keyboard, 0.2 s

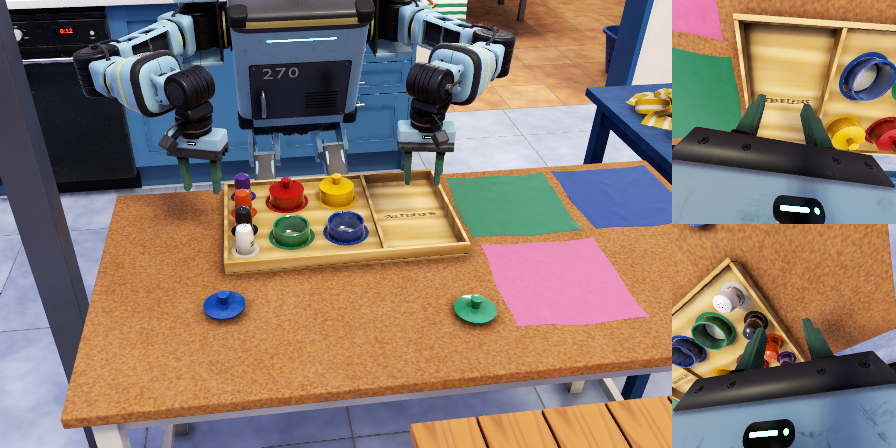R -268 697 1150, 0 100 -1, -98 0 20, 50. L 180 705 1193, 0 100 -1, -100 0 4, 50. Base. Camera 838, 0 57 82, 100 0 0

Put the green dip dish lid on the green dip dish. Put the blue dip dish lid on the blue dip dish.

B 26 7 0.0
